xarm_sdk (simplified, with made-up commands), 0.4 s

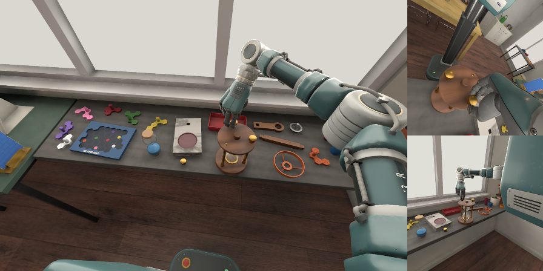R 555 -20 199, 2 1 -100, -90 43 -1, 18, tips 15 28 124, 24 62 125, 6 60 125, -10 42 56, -22 42 51. Base. Camera 127 13 668, 59 11 -80, 18 -98 0
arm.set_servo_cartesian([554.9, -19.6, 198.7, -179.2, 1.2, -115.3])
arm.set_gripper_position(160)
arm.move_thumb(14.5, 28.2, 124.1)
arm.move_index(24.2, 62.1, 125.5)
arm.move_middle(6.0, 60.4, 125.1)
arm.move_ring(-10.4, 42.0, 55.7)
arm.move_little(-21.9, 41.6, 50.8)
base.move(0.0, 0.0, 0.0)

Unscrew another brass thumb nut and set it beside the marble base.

arm.set_servo_cartesian([553.9, -21.8, 197.3, -179.5, 0.4, -108.5])
arm.set_gripper_position(27)
arm.move_thumb(15.5, 37.3, 121.6)
arm.move_index(22.5, 54.6, 123.7)
arm.move_middle(5.8, 55.3, 122.9)
arm.move_ring(-10.2, 41.9, 56.3)
arm.move_little(-21.4, 41.6, 50.7)
